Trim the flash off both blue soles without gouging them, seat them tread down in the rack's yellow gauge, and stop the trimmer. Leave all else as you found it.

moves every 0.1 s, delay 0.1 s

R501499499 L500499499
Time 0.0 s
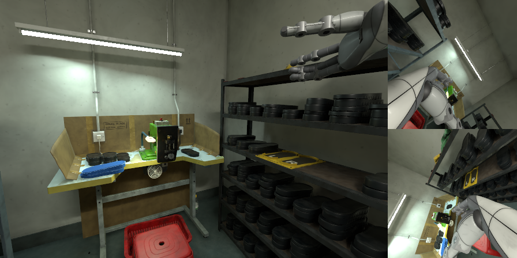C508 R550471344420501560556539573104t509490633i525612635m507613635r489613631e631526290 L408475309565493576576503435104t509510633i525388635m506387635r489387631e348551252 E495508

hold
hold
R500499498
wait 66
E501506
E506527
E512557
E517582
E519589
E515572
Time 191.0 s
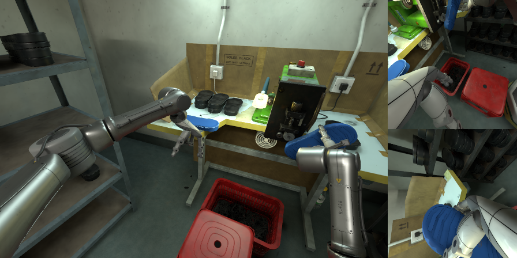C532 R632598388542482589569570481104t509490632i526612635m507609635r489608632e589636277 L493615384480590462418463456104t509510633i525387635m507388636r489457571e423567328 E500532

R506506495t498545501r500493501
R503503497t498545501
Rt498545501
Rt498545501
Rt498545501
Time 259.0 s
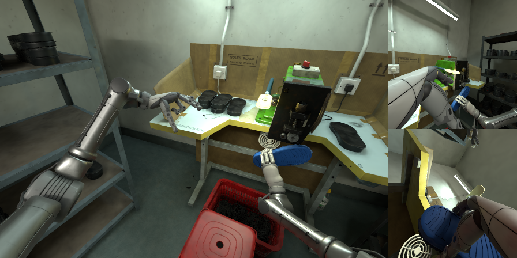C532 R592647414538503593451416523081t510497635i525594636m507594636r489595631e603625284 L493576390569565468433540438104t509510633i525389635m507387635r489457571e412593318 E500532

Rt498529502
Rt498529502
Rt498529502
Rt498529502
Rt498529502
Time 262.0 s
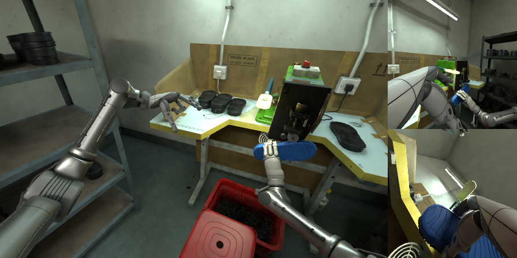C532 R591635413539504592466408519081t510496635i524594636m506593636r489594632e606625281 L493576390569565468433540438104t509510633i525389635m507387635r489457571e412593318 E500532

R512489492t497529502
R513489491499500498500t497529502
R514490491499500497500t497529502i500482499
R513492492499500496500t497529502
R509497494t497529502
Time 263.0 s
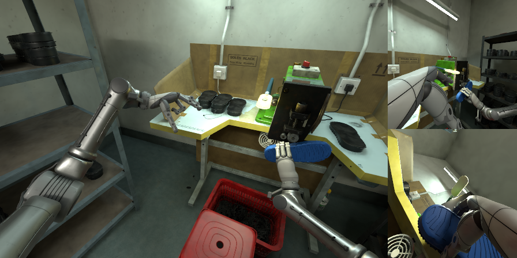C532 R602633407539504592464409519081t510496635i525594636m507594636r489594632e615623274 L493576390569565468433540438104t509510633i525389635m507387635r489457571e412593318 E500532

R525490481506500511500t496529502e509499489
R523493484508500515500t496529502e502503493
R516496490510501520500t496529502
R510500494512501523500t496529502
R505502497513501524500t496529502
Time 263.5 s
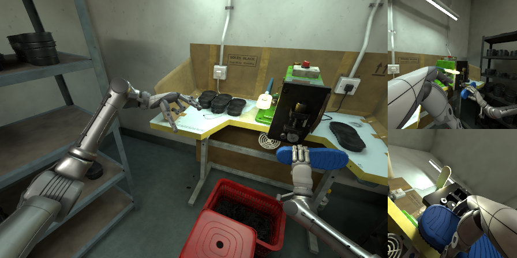C532 R614630399538503592486401509081t510496635i525594636m507594636r489594632e618623269 L493576390569565468433540438104t509510633i525389635m507387635r489457571e412593318 E500532

R503502498512500523500t496529502
R501502499511500523500t496529502
R500501500510501520500t496529502
R500497502507501514500t496529502e486503512
R499494503504500508500t496529502
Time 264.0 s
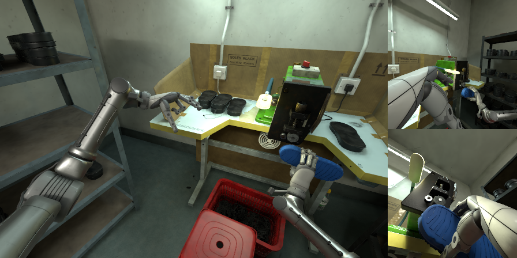C532 R616632398538500593527404489081t510496635i525594636m507594636r489594632e607630272 L493576390569565468433540438104t509510633i525389635m507387635r489457571e412593318 E500532

Rt496529502
R499497499t496529502
Rt496529502
Rt496529502
Rt496529502r500496499
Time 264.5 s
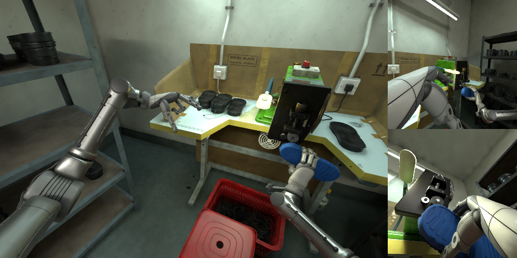C532 R616631399538499593534407485081t510496635i525594636m507594636r489594632e606630274 L493576390569565468433540438104t509510633i525389635m507387635r489457571e412593318 E500532

Rt496529502
Rt496529502
Rt496529502
Rt496529502
Rt496529502
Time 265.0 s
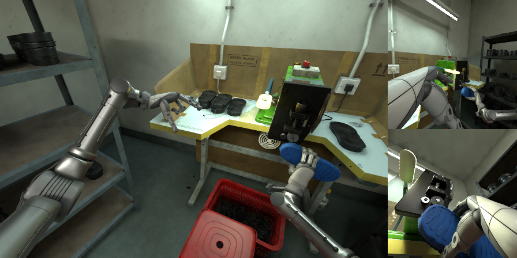C532 R616631399538499593534407486081t510496635i525594636m507594636r489594631e606630274 L493576390569565468433540438104t509510633i525389635m507387635r489457571e412593318 E500532

Rt496529502
Rt496529502
Rt495529502
Rt495529502
Rt495529502
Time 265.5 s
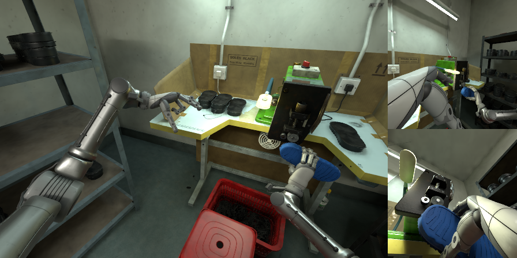C532 R616631399538499593534407486081t510496635i525594636m507594636r489594631e606630274 L493576390569565468433540438104t509510633i525389635m507387635r489457571e412593318 E500532

Rt495529502
Rt495529502
Rt495529502
R499497500501501500500t495529502
R499494500501503500500t495529502
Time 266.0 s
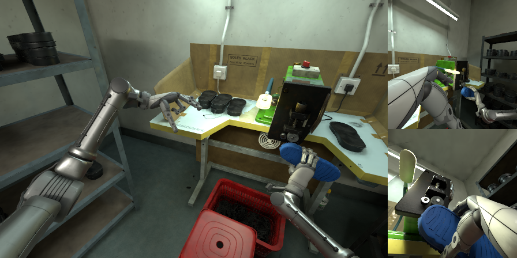C532 R616631399538499593534407486082t510496635i525594636m507594636r489594631e606630274 L493576390569565468433540438104t509510633i525389635m507387635r489457571e412593318 E500532

R498492501501505499500t495529502
R498491501501505499500t495529502
R498493501503504502500t495529502
R498498500506502510500t495529502
R498502499510501518500t495529502
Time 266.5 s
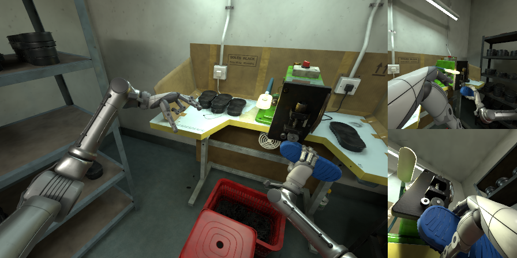C532 R616628400544497590533408481082t510496635i525593636m507594636r489594631e603630276 L493576390569565468433540438104t509510633i525389635m507387635r489457571e412593318 E500532

R497504499512500524500t495530502
R497504499513500526500t495530502i499485499m500494499e479503512
R498504499513500526500t495530502
R499503499513501526500t496530502
R498501500513501525500t496531502
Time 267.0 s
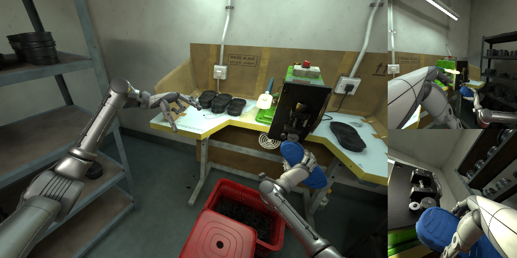C532 R615632400545497589565433465082t509494634i526592636m507593635r489594631e593633280 L493576390569565468433540438104t509510633i525389635m507387635r489457571e412593318 E500532

R496502500511500521500t496530502
R498504500506500513500t496530502
R500506499503500507500t496530502
R502506498t496530502i499484499m500493499
R500505498500500502500t496529502
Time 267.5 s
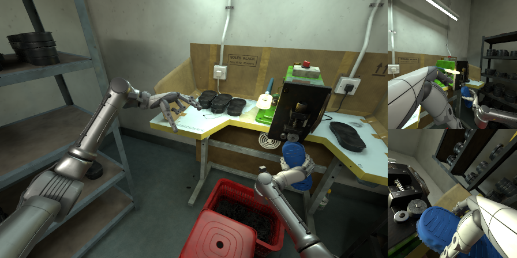C532 R615635400546498589581461457081t510496635i525593636m507594635r489595631e587634282 L493576390569565468433540438104t509510633i525389635m507387635r489457571e412593318 E500532

R500502499500500501500t495529502
Rt495529502i499483499
Rt495529502
R499498499t495529502
Rt495529502
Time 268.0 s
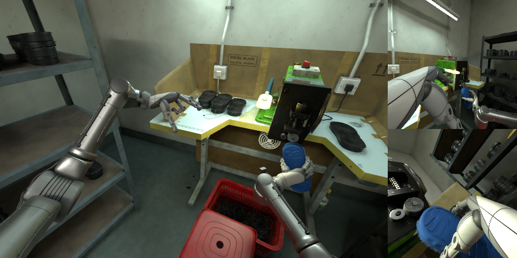C532 R615636400546498589582463456081t510496635i525593636m507594635r489595631e586634282 L493576390569565468433540438104t509510633i525389635m507387635r489457571e412593318 E500532

Rt495529502r500495501
R499498499t495529502
Rt495529502m500492499
Rt495529502r500496500
Rt495529502
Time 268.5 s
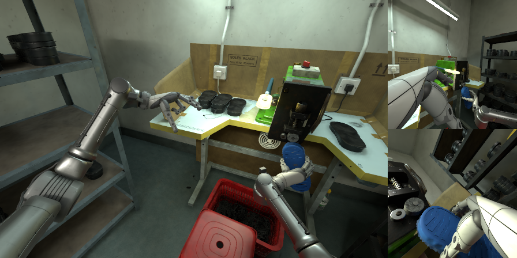C532 R615636400546498589582463456081t510496635i525593636m507594635r489595632e586634282 L493576390569565468433540438104t509510633i525389635m507387635r489457571e413593318 E500532

Rt495529502
Rt495529502
Rt495529502
Rt495529502
Rt495529502
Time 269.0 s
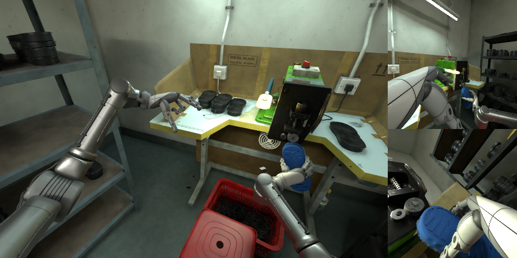C532 R615636400546498589582463456081t510496635i525594636m507594636r489595632e586634282 L493576390569565468433540438104t509510633i525389635m507387635r489457571e413593318 E500532

Rt495529502
Rt495529502
Rt495529502
Rt495529502
Rt495529502i498482499
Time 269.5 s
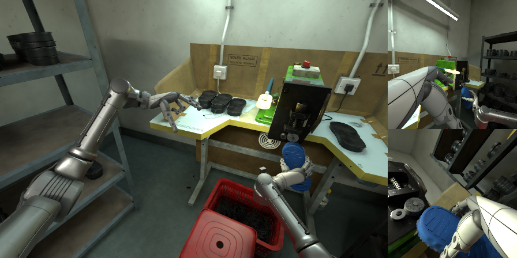C532 R615636400546498589582463456081t510496635i525594636m507594636r489595632e586634282 L493576390569565468433540438104t509510633i525389635m507387635r489457571e412593318 E500532

Rt495529502
Rt495529501
Rt495529501
R499498499t495528501
R498495499502501499500t495528501
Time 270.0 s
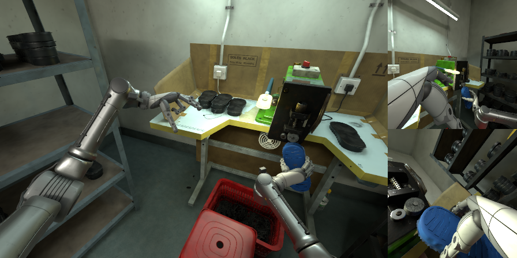C532 R615636400546498589582463456080t510497635i525594636m507594636r489595632e586634282 L493576390569565468433540438104t509510633i525389635m507387635r489457571e413593318 E500532

R497493499505501499500t495528501
R497492500506501499500t495528501
R498494499505501500500t495528501
R498496500506501508500t495528501
R497497500509501516500t495528502e491498508
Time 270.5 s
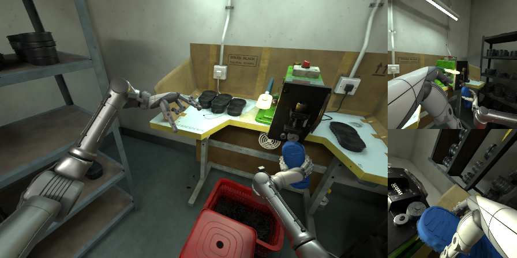C532 R614634400548492588581465453081t510497634i525594636m507594636r489595632e584634284 L493576390569565468433540438104t509510633i525389635m507387635r489457571e412593318 E500532

R497497500511500520500t495529502
R498496500511500521500t495529502
R498495500511500522500t495530502i499483499
R496496501511500523500t495530501
R493496503512500525500t495529501
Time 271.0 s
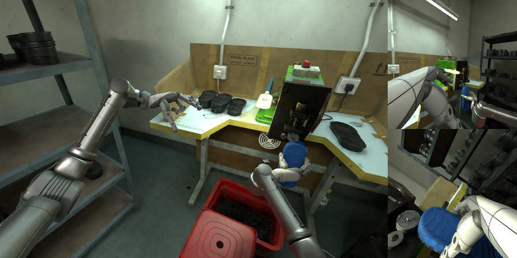C532 R613634400551494586586502449081t510496635i524593636m506594636r489595631e580634285 L493576389569565468433540438104t509510633i525389635m507387635r489457571e412593318 E500532

R492495504514500528500t495529501i499483498e487497508
R491493503515500529500t495528501i499482498e491496508
R493492502513500527500t494528501r500495500e496496507
R497492501511500522500t494528501e498497505
R501490500509500517500t494527501e500498503
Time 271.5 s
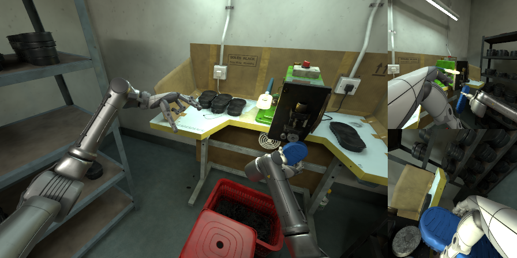C532 R609633402553498585573553456080t510498635i525594636m506594635r489596631e575634287 L493576390569565468433540438104t509510633i525389635m507387635r489457571e413593318 E500532

R503489498506500513500t494527501
R505490497504500509500t494527501
R505496497t494527501
R505501496501500501500t494527501
R506505493501500502500t494527501
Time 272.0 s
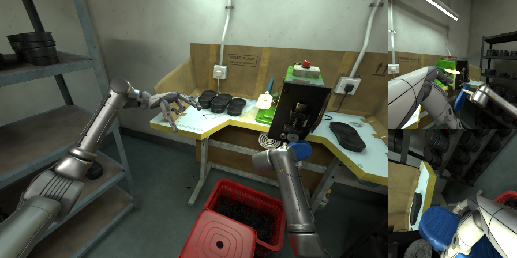C532 R611629402553501585559571462080t510498635i525594636m507594635r489596631e575634287 L493576390569565468433540438104t509510633i525389635m507387635r489457571e412593318 E500532

R509505490502500503500t493527501
R518496486506504503500t493527501
R525485483510508502500t493527501
R526475482508510496500t493527501
R521471484504510491500t493527501
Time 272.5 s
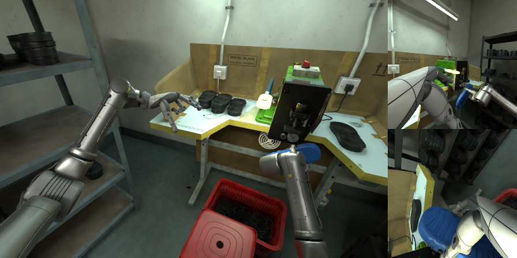C532 R618629397557497582554576465080t510498635i525594636m507594635r489596631e577636284 L493576390569565468433540438104t509510633i525389635m507387635r489457571e412593318 E500532

R512474492501506492500t493527501i500482499
R504481500500503496500t493527501
R500490502t493527501
Rt493527501i499482499
R499498499t493527501
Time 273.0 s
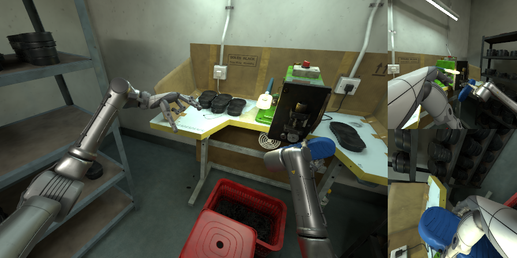C532 R624618393564489576558572462080t510498635i525594636m507594635r489596631e579634285 L493576390569565468433540438104t509510633i525389635m507387635r489457571e413593318 E500532

Rt493527501
Rt493527501
Rt493527501
Rt493527501
Rt493527501
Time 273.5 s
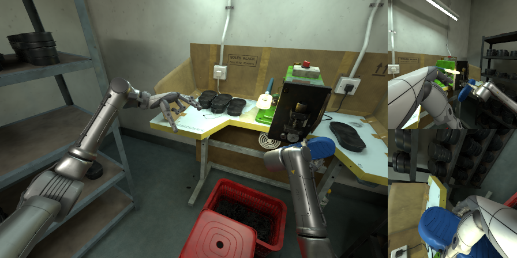C532 R624618393564489576558572462080t510498635i525594636m507594635r489596631e578634285 L493576390569565468433540438104t509510633i525389635m507387635r489457571e413593318 E500532

Rt493527501
Rt493527501m500491499
Rt493527501
Rt493527501
Rt493527501
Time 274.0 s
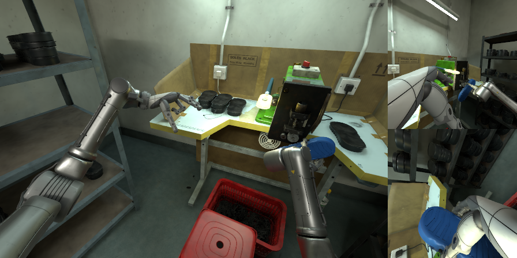C532 R624618393564489576558572462080t510498635i525594636m507594635r489596631e578634285 L493576390569565468433540438104t509510633i525389635m507387635r489457571e413593318 E500532

Rt493527501
Rt493527501
Rt493527501
Rt493527501
Rt493527501
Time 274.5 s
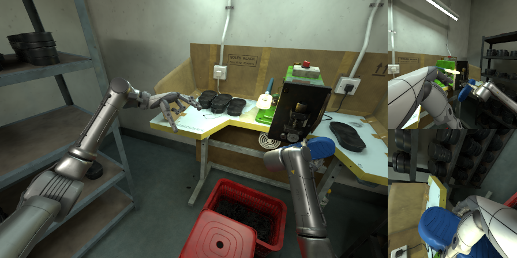C532 R624618393564489576558572462080t510498635i525594636m507594635r489596631e578634285 L493576390569565468433540438104t509510633i525389635m507387635r489457571e412593318 E500532

Rt493527501
Rt493527501
Rt493527501
Rt493527501
Rt493527501
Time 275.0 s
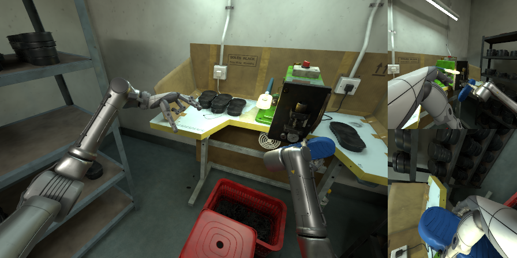C532 R624618393564489576558572462080t510498635i525594636m507594635r489596631e578634285 L493576390569565468433540438104t509510633i525389635m507387635r489457571e413593318 E500532

Rt493527501
Rt493527501
Rt493527501
Rt493527501r499495500
Rt493527501
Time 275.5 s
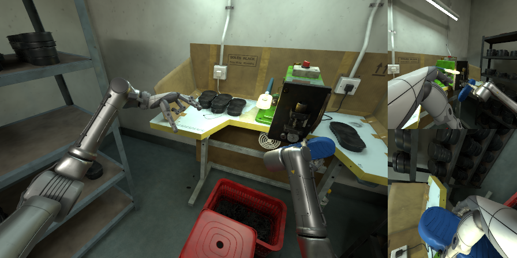C532 R624618393564489576558572462080t510498635i525594636m507594635r489596631e578634285 L493576390569565468433540438104t509510633i525389635m507387635r489457571e413593318 E500532

Rt493527501
Rt493527501
Rt493527501
Rt493527501
Rt493527501
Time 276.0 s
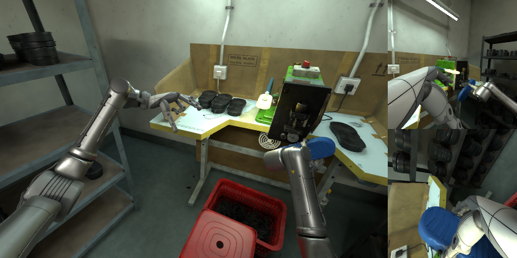C532 R624618393564489576558572462080t510498635i525594636m507594635r489596631e578634285 L493576390569565468433540438104t509510633i525389635m507387635r489457571e413593318 E500532

Rt493527501
Rt493527501
Rt493527501
Rt493527501
Rt493527501
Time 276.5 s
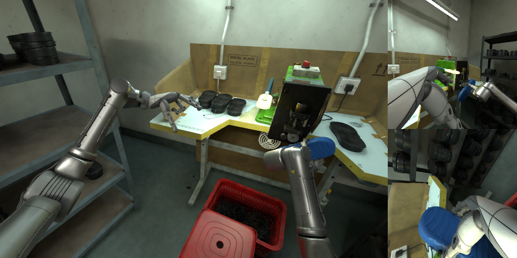C532 R624618393564489576558572462080t510498635i525594636m507594635r489596631e578634285 L493576390569565468433540438104t509510633i525389635m507387635r489457571e413593318 E500532

Rt493527501
Rt493527501
Rt492527501
Rt492527501
Rt492527501
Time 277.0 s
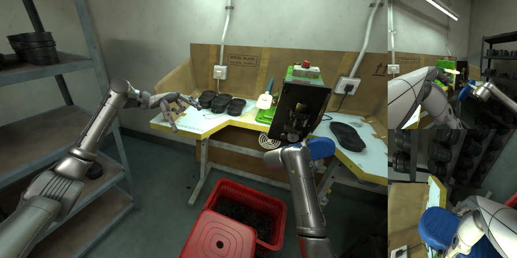C532 R624618393564489576558572462080t510498635i525594636m507594635r489596631e578634285 L493576390569565468433540438104t509510633i525389635m507387635r489457571e413593318 E500532

Rt492527501
Rt492527501
Rt492527501r500495500
Rt492527501
Rt492527501
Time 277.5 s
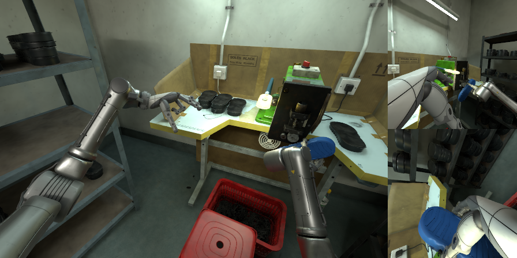C532 R624618393564489576558572462080t510498635i525594636m507594635r489596631e578634285 L493576390569565468433540438104t509510633i525389635m507387635r489457571e413593318 E500532

Rt492527501
Rt492527501
R498496500501500500500t492527501
R496493501502500500500t492527501e502497504
R495490502502499501500t492527501
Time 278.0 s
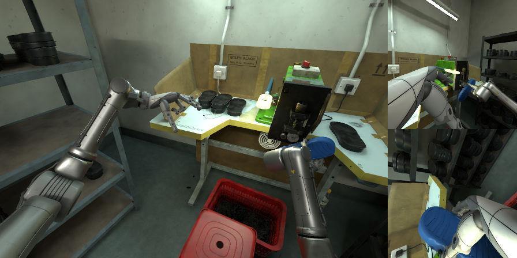C532 R624618393564488576558572462080t510498635i525594636m507594635r490596631e578634285 L493576390569565468433540438104t509510633i525389635m507387635r489457571e412593318 E500532

R496491501502499501500t492527501
R498491499501500500500t492527501
R502489496500501498500t492527501
R505485494499500498500t492527501
R507483493499500498500t492526501
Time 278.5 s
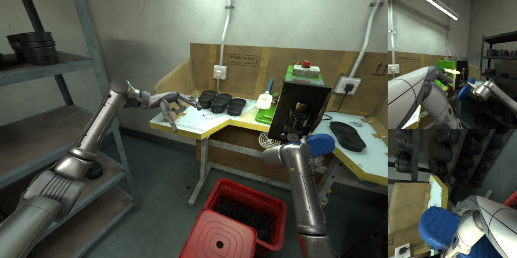C532 R623614393564487576559572463080t510498635i526594636m507595635r490597631e579634286 L493576390569565468433540438104t509510633i525389635m507387635r489457571e412593318 E500532

R508483493500500498500t492526501
R508484493t492526501i498481499
R507486493t492526501
R506488493502500502500t492526501
R506490494503500502500t492526501r499494500
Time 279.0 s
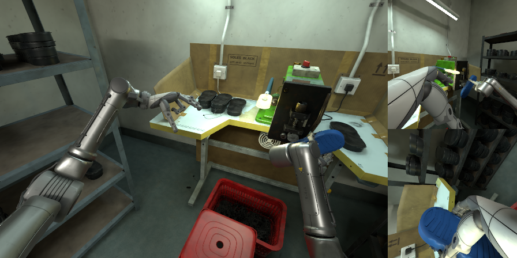C532 R627608390563486576561569461080t510499635i526594636m507595635r490597631e583633285 L493576390569565468433540438104t509510633i525389635m507387635r489457571e412593318 E500532

R506491495503499503500t492526501
R506491494503499504500t492526501
R506492494504499504500t493526501
R507493494504500504500t493526501
R508493494505500505500t493526501
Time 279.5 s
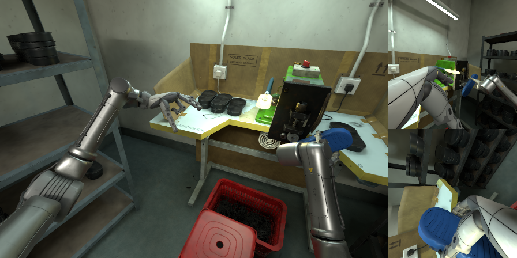C532 R631605388563486577560572464080t510498635i526594636m507595635r490597631e585634284 L493576390569565468433540438104t509510633i525389635m507387635r489457571e412593318 E500532

R507495494505499507500t493526501
R506498495505498507500t493526501
R507502495505499506500t493526501
R509505495t493526501
R509507494501500502500t493526501
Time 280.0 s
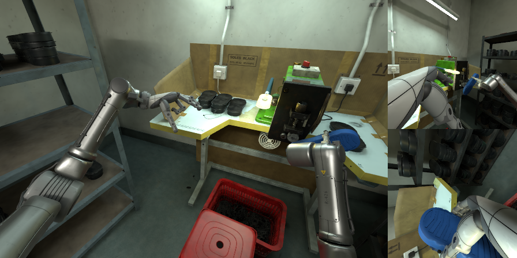C532 R635604386563486577554579470080t510498635i525594636m507595635r490597631e586634282 L493576390569565468433540438104t509510633i525389635m507387635r489457571e412593318 E500532

R507507495t493526501
R505504496t493526501
Rt493526501
Rt493526501
Rt493526501
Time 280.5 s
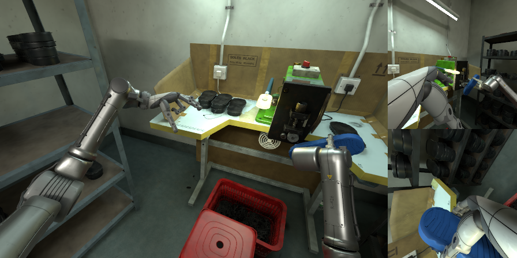C532 R639607384563486577553580471080t510498635i525594636m507595635r489597631e587635280 L493576390569565468433540438104t509510633i525389635m507387635r489457571e412593318 E500532

Rt493526501
Rt493526501
Rt493526501
Rt493526501
Rt493526501
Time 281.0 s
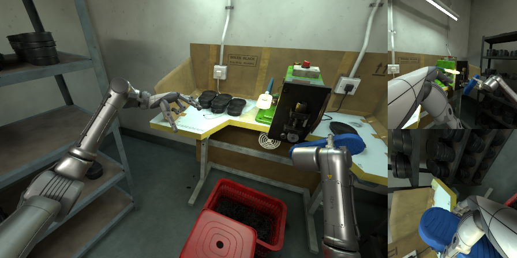C532 R638607384563487577553580471080t510498635i525594636m507595635r489597631e587635280 L493576390569565468433540438104t509510633i525389635m507387635r489457571e412593318 E500532

Rt493526501i499482499
Rt493526501
Rt493526501r499494500
Rt493526501
Rt492526501
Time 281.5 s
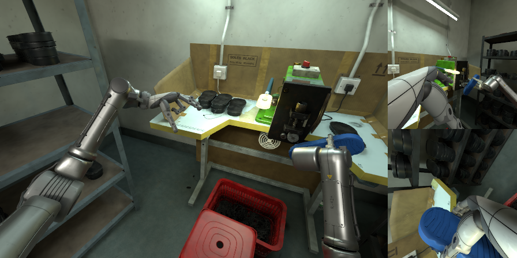C532 R638607384563487577553580471080t510498635i525594636m507595636r489597631e587635280 L493576390569565468433540438104t509510633i525389635m507387635r489457571e412593318 E500532

Rt492526501
Rt492526501
Rt492526501
Rt492526501
Rt492526501
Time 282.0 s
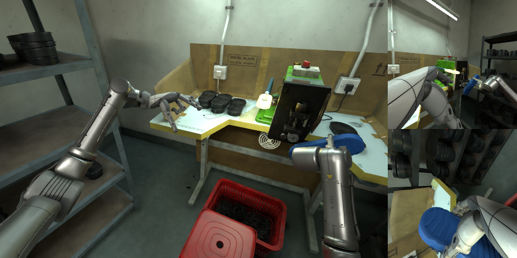C532 R638607384563487577553580471080t510498635i525594636m507595636r489597631e587635280 L493576390569565468433540438104t509510633i525389635m507387635r489457571e412593318 E500532

Rt492526501
R498499497t492526501e503500498
R497501491t492526501 L500499499
R492503484501499499500t492526501 L501498499
R483505478501498497500t492526501 L502498499500500501500
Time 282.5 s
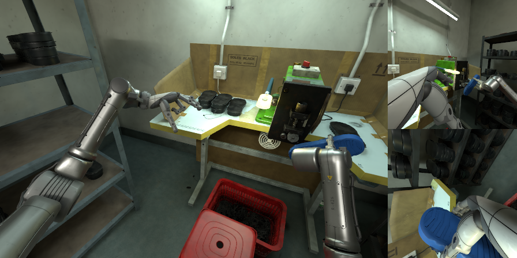C532 R638607383563486577553580471080t510498635i525594636m507595636r489597631e588636278 L493576390569565468433540438104t509510633i525389635m507387635r489457571e412593318 E500532

R470501480502496493500t492526501 L502498500
R456491492504492486500t492526501 L503498501499499501500
R446482503505489480500t492526501e495508485 L503498501499499501500
R442478508505487478500t492526501e499505489 L503499501
R443476507505486478500t492526501e502503492 L504499500500500502500
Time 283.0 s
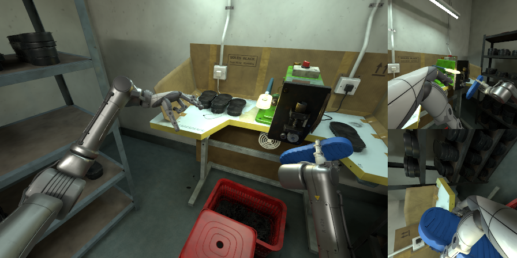C532 R620605377550473582569569481080t510498635i525594636m507595636r489597631e585642267 L495576391568566468433539437104t509510633i525389635m507387635r489457571e414591319 E500532

R444476506506486478500t492526501e505501493 L504498500
R444475504506485479500t492526501 L504497501499499502500
R444475503505485478500t492526501 L504498501
R444475502505485478500t492526501 L504498501
R444476501504485479500t492526501r500494500 L504498501500500501500
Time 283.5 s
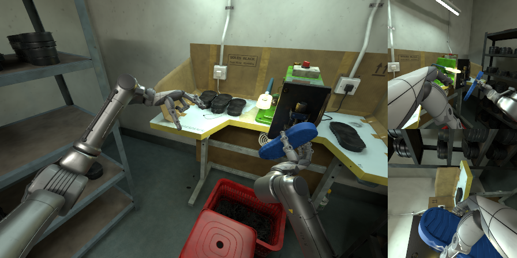C532 R589592381514452587592538506080t510498635i525594636m507595635r489597631e587643264 L497575392566567467432536436104t509510633i525389635m507387635r489457571e415590320 E500532

R444476499504485479500t492526501 L503498501499499502500
R444475498503486479500t492527501 L504498500
R443476498502486480500t492527501 L504498500500500502500
R442476497501486480500t492527501e516485519 L504498501500500502500
R442478496500487481500t492527501e515483523 L503498501
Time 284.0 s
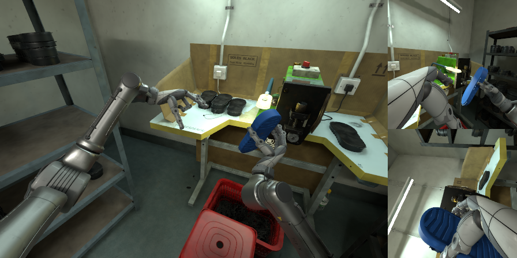C532 R558580380474450582595502531080t510497635i525594636m507595635r489596631e593640267 L499575393565568467431533435104t509510633i525389635m507387635r489457571e417588322 E500532

R442479495500488482500t492527501e511482527 L503498501499499501500
R440480494498489483500t491527501 L504498501
R440481494497490484500t491527501 L504498501500499501500
R446484494496491486500t491527501 L506499497500500501500
R461489496497493490500t491527501 L511502491500500501500
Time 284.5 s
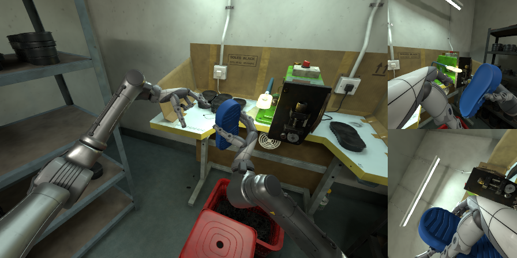C532 R526571378444464575583475550080t510497635i525594636m507594635r489596631e597631280 L501575394564569467432531434104t509510633i525389635m507387635r489457571e418586323 E500532

R478493497498496494500t491527501 L515505488500500501500
R491496498t491527501 L514505488
R498497499t491527501 L510503490
Rt491527501
Rt491527501 L501500498
